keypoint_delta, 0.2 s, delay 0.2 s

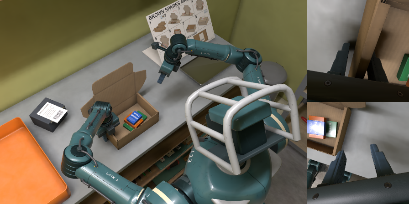R 44 920 867, -27 96 8, 32 1 95, 44. L -194 1112 676, 1 100 1, 76 -1 65, 30. Base. Camera 1131, 0 79 62, 100 -1 0

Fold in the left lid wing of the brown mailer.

R496491507490493488476496492 L499468499500500501500500501
